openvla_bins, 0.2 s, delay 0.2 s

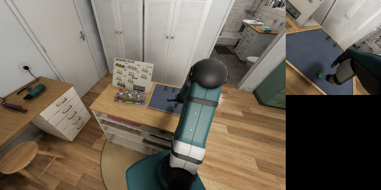R 273 81 894, 1 71 71, 29 -68 67, 15, tips 15 25 125, 16 68 125, 6 43 74. Base. Head -16 46. Camera 775, 0 -71 -71

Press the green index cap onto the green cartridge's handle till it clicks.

126 134 134 128 128 128 41 128 128 128 128 128 128 128 128 128 128 128 128 128 128
